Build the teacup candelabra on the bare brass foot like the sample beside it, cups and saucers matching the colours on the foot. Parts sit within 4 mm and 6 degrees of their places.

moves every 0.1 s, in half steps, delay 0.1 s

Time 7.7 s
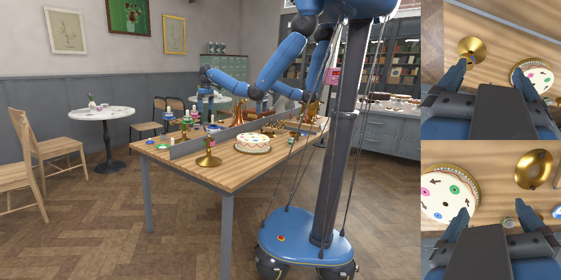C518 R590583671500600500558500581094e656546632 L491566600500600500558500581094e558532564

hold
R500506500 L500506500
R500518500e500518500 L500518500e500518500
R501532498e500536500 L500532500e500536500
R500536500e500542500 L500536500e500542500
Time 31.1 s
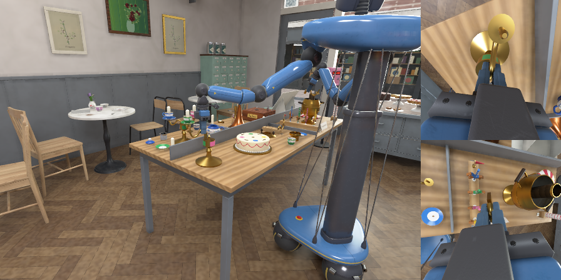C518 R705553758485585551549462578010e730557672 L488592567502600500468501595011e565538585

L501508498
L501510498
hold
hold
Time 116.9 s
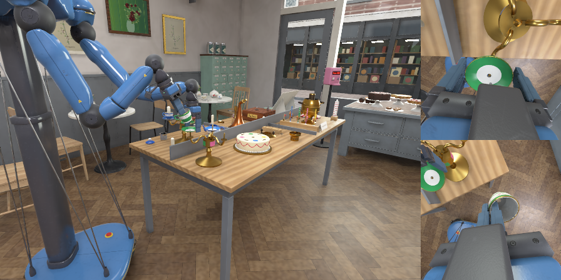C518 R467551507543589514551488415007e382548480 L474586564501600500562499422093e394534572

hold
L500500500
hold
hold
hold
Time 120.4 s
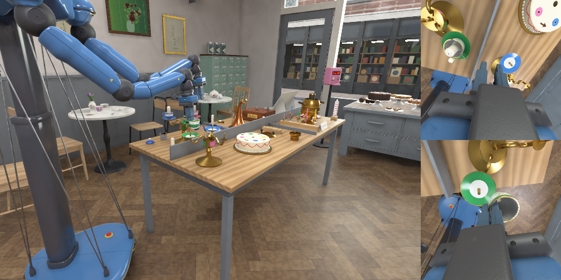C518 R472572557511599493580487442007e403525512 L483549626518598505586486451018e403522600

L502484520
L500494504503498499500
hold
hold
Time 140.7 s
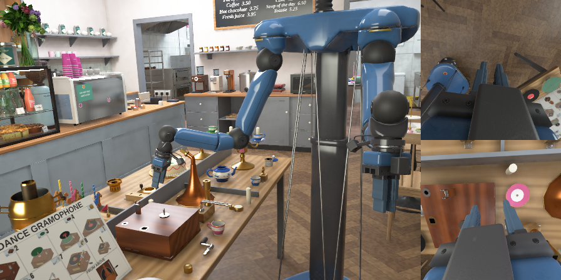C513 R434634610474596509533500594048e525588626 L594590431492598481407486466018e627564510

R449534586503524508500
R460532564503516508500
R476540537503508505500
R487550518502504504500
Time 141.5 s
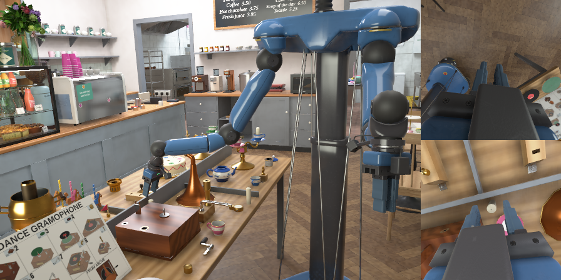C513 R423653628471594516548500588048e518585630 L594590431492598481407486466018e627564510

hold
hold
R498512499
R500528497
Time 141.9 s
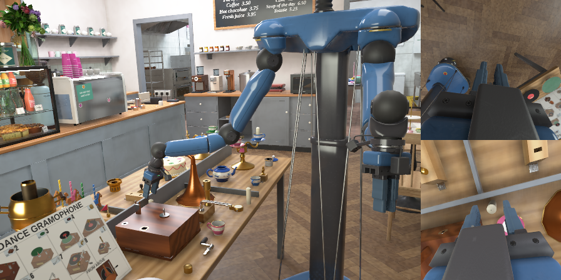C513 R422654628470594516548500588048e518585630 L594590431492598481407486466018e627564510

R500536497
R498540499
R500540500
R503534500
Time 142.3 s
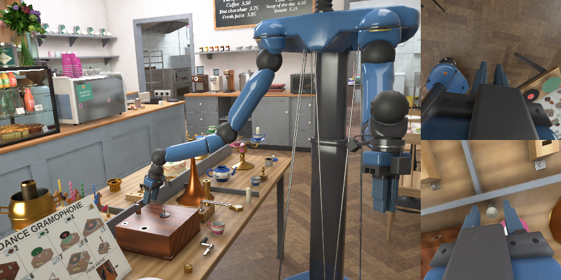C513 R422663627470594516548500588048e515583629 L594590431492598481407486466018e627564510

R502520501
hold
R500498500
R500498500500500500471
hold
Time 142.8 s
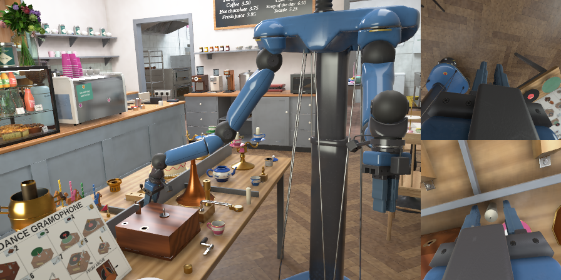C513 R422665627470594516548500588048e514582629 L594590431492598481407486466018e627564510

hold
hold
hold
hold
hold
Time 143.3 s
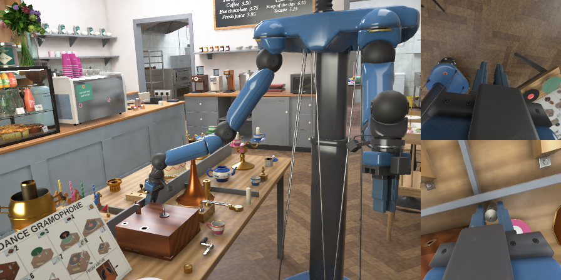C513 R422665627470594516548500588022e514582629 L594590431492598481407486466018e627564510

hold
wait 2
R500484500 L482500508500504500500
R500468500 L459500520500508500500
R500464500 L433498534500512500500
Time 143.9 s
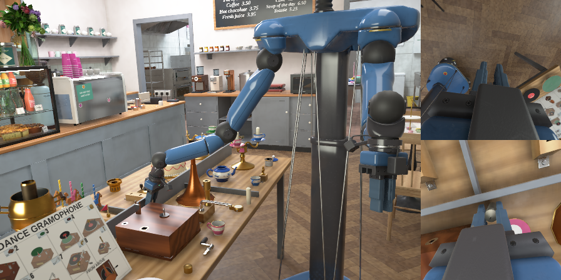C513 R422662627470594516548500588022e516583629 L590590433491598481406486469018e625565511

R500462500 L412498546500514500500
R500444500 L402500555500518500500
R500420500500498497500 L396500561502520501500
R503400497498488487500 L398500568502520501500
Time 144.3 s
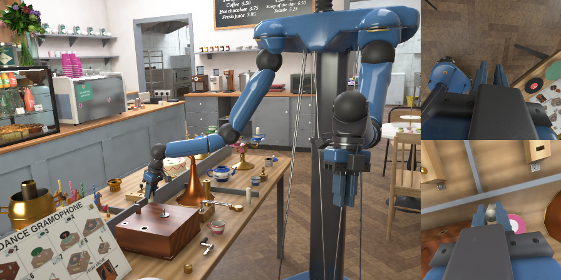C513 R422649627471594516547500588022e518585629 L569590444489598483403486481018e615564516

R502388494494478473500 L404498570500520500500
R498388487492472467500 L411498571500518500500
R489394480492470467500 L421498566502516501500
R478408467490474472500 L443500551502512501500
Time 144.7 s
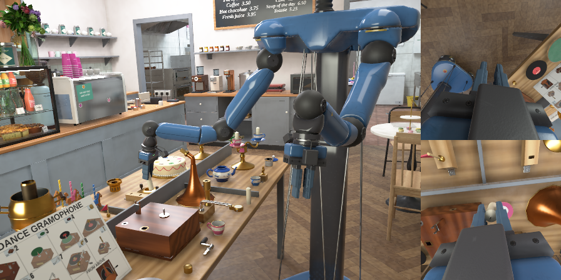C513 R422626624489599507529496596022e507577629 L549590459487598485401486495018e606564523

R472420459489478480500 L464500532500508503500
R476440463493484486500 L484500515
R482458471495490493500 L496500505500502500500
R492478485497496497500
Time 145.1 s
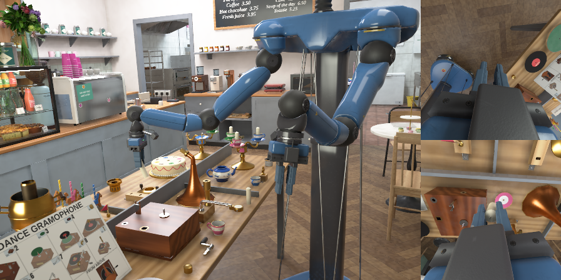C513 R417612617500600501517499599022e495565627 L544590463486598485401485499018e604564525

hold
hold
hold
hold
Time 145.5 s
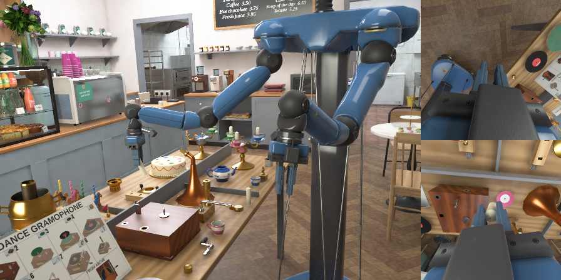C513 R416611616500600500516500599022e495564627 L544590463486598485401485499018e604564525

hold
B497498498
B491496496
B485493493
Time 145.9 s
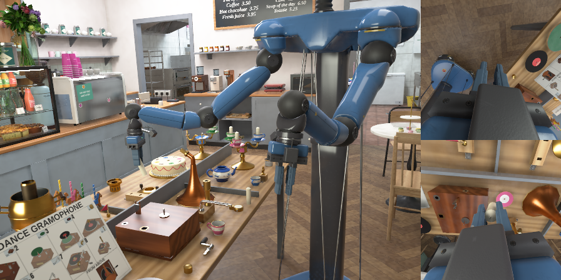C513 R416612618500600501517499599022e495564629 L543591465486598486401485499018e604564526

B479491490
B473488487
B468485484
B463483482
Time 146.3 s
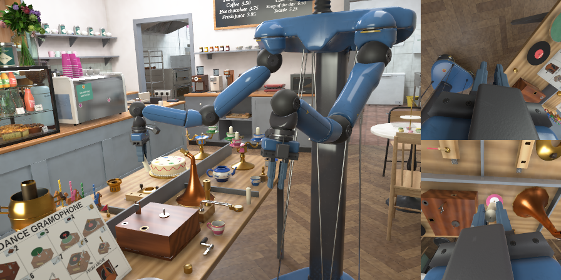C513 R419612639500600500521500598022e498564646 L540591480485598486401485503018e602564539

B459482480
B455480478
B453479476
B450478475
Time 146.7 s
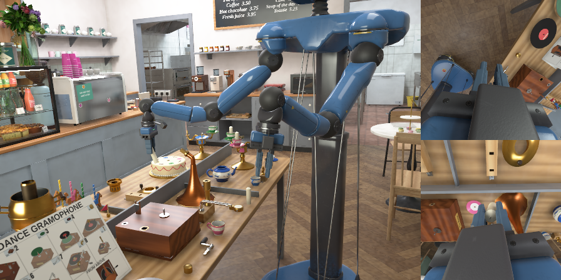C513 R424612673500600500527500596022e503564675 L534591507484598487402485510018e601564562

B447477474
B445476474
B445476473
B446476473
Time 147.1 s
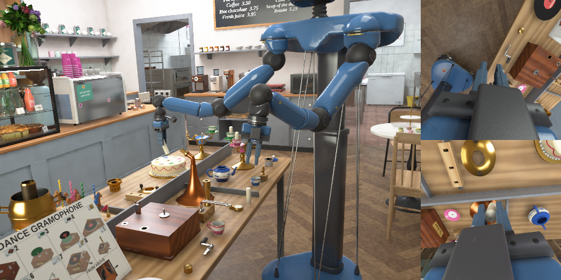C513 R434612714500600500535500594022e513564710 L531590540483598488403485518018e601564589

B446476473
B448477474
B450478475
B453479477
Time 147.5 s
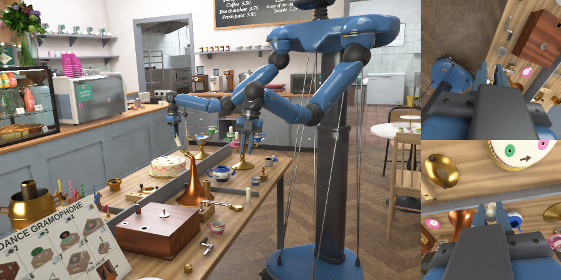C513 R447612754500600500542500591022e526564743 L529590573482598489404485526018e604564615

B456480479
B460482480
B464484482
B469486485
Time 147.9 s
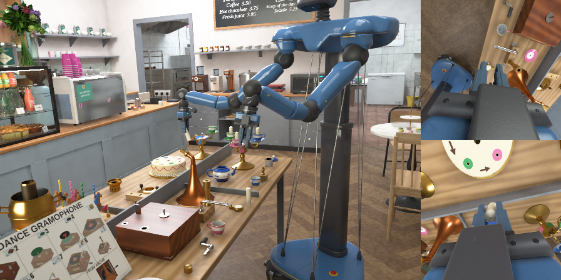C513 R460612784500600500548500588022e537564768 L530590598481598490406485531018e607564636

B475488488
B480491490
B486494493
B492496496
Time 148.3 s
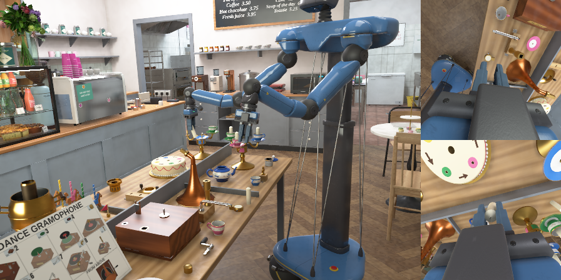C513 R467612799500600500550500586022e544564780 L532590611481598491407485534018e609564646

hold
hold
L498502496
hold
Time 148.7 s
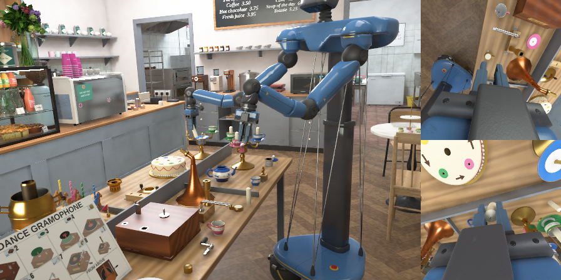C513 R467612799500600500551500586022e544564781 L531591611481598491407485534018e609564647

hold
hold
R509496524498504499500
R515492547498510496500
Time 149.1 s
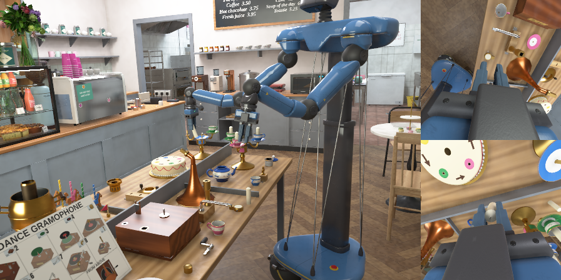C513 R468611801500600500552500586022e544564782 L532590611481598491407485534018e610564647

R522488578499516492500
R530484603501520490500
R536478617500522494500
R541474623500524497500
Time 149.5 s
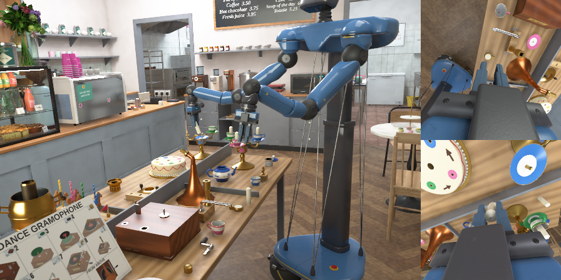C513 R473608822506600499563497577022e544559793 L531590611481598491407485534018e610564647

R545472622500524500500
R546470620502524504500
R545472619506524511500
R544472620510522516500
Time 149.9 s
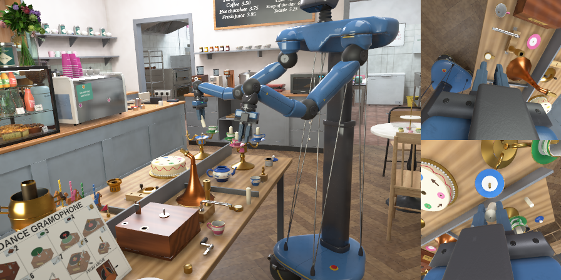C513 R483602849502600499576499564022e548556807 L532590611481598491407485534018e610564647

R544480620516516522500
R544488623523512525500
R546504617527504524500
R547516605528498519500
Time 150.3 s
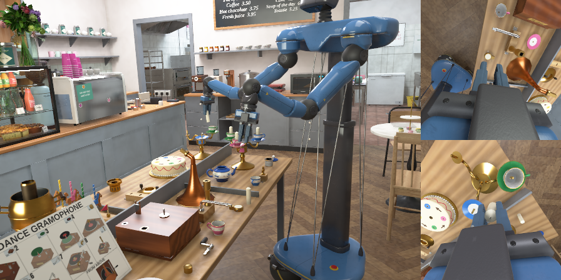C513 R492600876485598514582504558022e559561815 L532590611481598491407485534018e610564647

R538518578524496513500
R525514551518498507500
R512506523
R503502505
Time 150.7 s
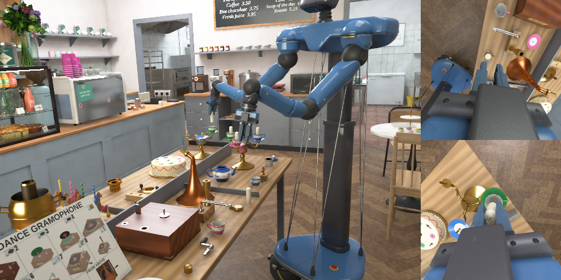C513 R498603888478594526580502559022e565565816 L532590611481598491407485534018e610564647

hold
hold
hold
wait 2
R500500497
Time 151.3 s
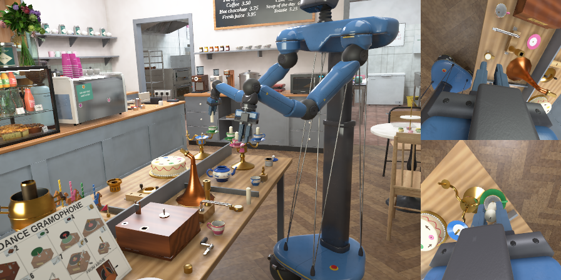C513 R498603888478594526580502559022e565565816 L532590611481598491407485534018e610564647

hold
hold
R500498500
hold
R500508500
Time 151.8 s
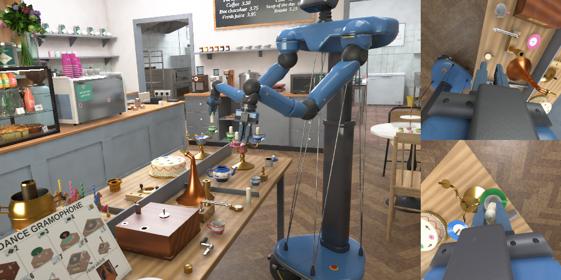C513 R498603888478594526580502559022e565565816 L532590611481598491407485534018e610564647

R500524500
R500532500
R500532500502500501500
R500528500
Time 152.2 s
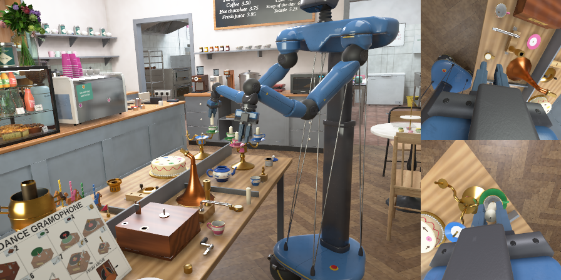C513 R498609888478594527580502559022e565566815 L532590611481598491407485534018e610564647

R501528498
R500522500
R500516500
R500512500
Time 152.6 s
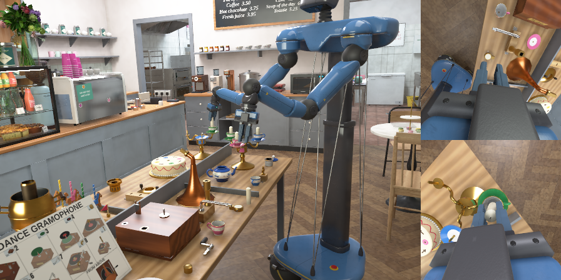C513 R498614888478594527580502559022e566567815 L532590611481598491407485534018e610564647

R501510498
R502506501
R502502501
hold
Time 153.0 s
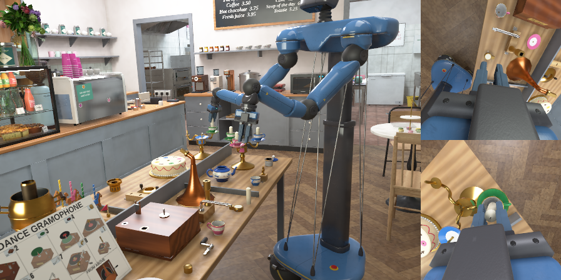C513 R498616888478594527580502559022e566567815 L532590611481598491407485534018e610564647

hold
R500512500
R498522499
R498526499
R500524500500500500516
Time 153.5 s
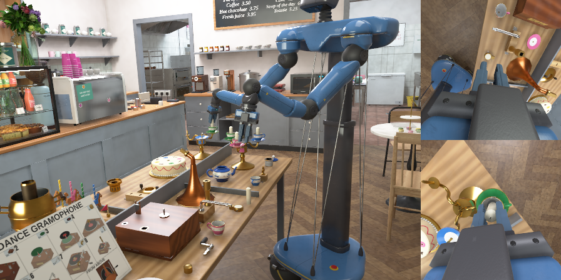C513 R498619888478594527580502559022e566567814 L532590611481598491407485534018e610564647

R503514500
hold
hold
R500498500
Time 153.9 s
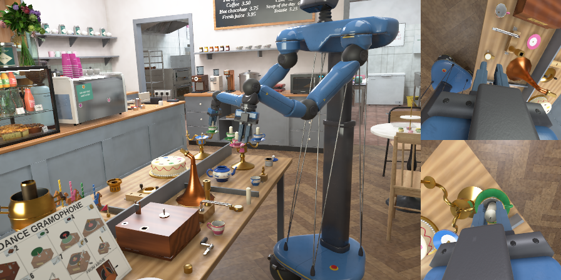C513 R498622888478594527580502559027e566568814 L532590611481598491407485534018e610564647

hold
hold
hold
R500484500
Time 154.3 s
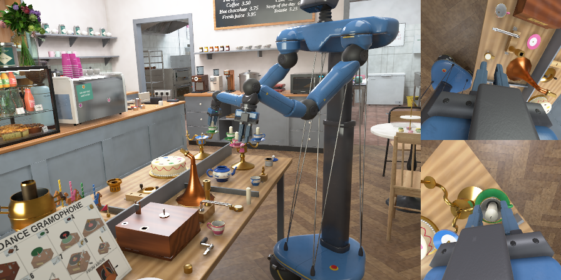C513 R498622888478594527580502559038e566567814 L532590611481598491407485534018e610564647

R500468500
R500454500
R500448494500498500480
R492458482500492497500
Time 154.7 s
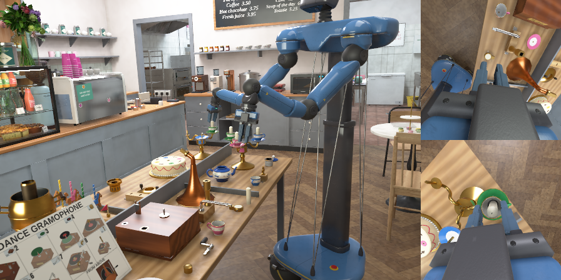C513 R498613888478594527580502560038e566567814 L532590611481598491407485534018e610564647

R482478466500484494500
R469496444500476494500
R459510422499468492500
R451516401499458489500
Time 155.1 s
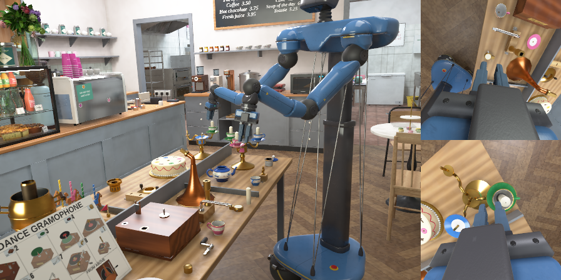C513 R492611876478595523568498573018e563569810 L532590611481598491407485534018e610564647

R447518387501450487500
R449520379502446486500
R457520375502444486500
R464522373501442487500
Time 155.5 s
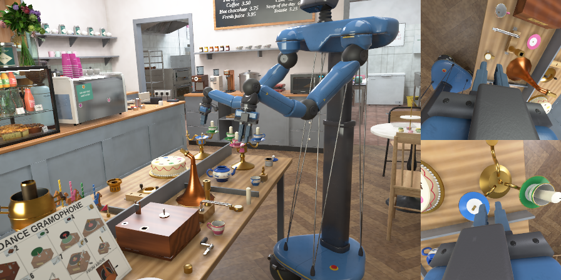C513 R481615850481597516534492594018e559572799 L531590611481598491407485534018e610564647

R471522372501440487500
R483522371502436486500
R491522370502434486500
R502524369502430486500
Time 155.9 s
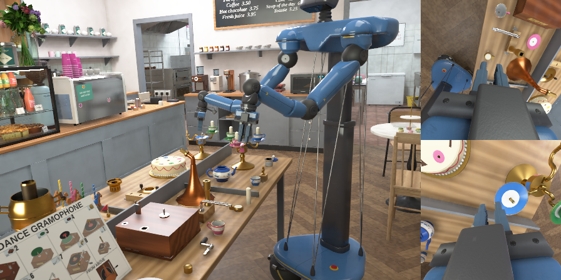C513 R477620821485598509485489598018e559577787 L532590611481598491407485534018e609564647

R512524370503424487500
R524526375503420487500
R533526380503418487500
R543526386505416488500
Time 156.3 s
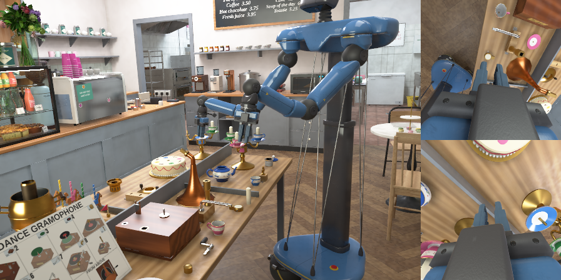C513 R482626793491599505432490572018e564583775 L532590611481598491407485534018e610564647

R550526395505414488500
R556526403504414490500
R562526408504416490500
R565526411505414491500
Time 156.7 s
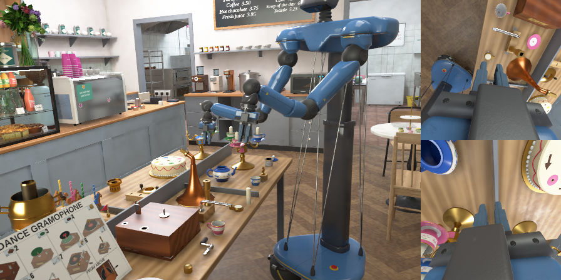C513 R494632771496600505401495515018e575590766 L532590611481598491407485534018e610564647

R566526412504414493500
R570526410502414491500
R573526407504414493500
R576526404502414494500
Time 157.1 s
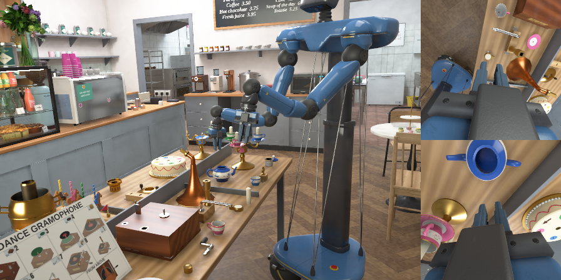C513 R509638751498600507413501452018e588594761 L532590611481598491407485534018e610564647

R579524404502414494500
R581524404504416493500
R586524405504420493500
R590524409502420494500
